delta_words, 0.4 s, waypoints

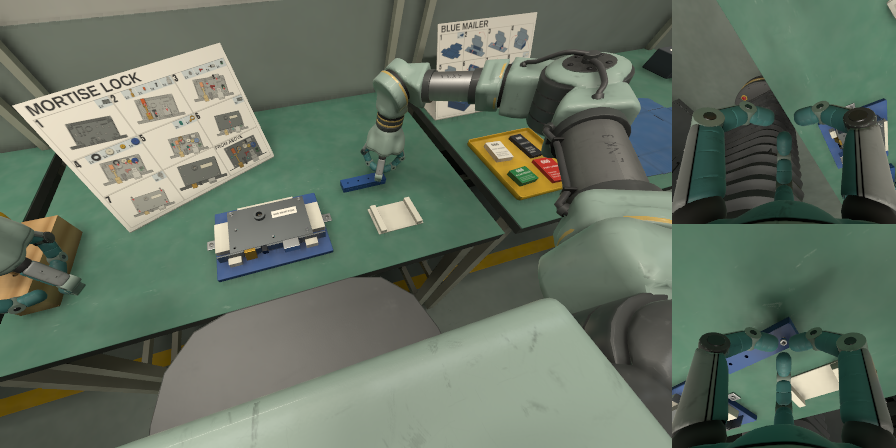R 120 504 520, 0 100 1, 73 1 -68, 15, tips 0 -16 133, 13 7 133, -13 7 133. L -407 367 140, 0 100 0, -33 0 94, 25, tips 0 21 132, 18 -10 133, -18 -10 133. Base. Camera 537, 0 82 57, 100 0 0

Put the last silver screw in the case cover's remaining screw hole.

R down 17 near 1 close 1t500500500i501500500m500500500 L right 0 close 1t500500500i501501500m500501500 B500500500
